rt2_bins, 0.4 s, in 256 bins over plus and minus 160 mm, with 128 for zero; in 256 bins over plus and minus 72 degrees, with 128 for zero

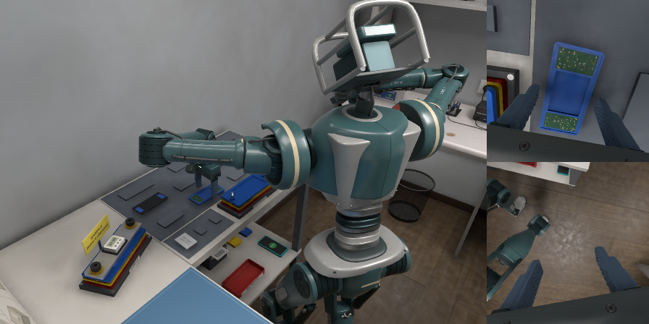R 308 -210 189, 0 0 -100, 82 -57 0, 69. L 378 334 34, -1 0 -100, 90 43 -1, 73. Base. Camera -693 607 849, 79 -30 -54, -35 -94 2

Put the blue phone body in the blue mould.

0 128 128 128 128 128 128 95 128 128 121 128 128 127 86 128 128 128
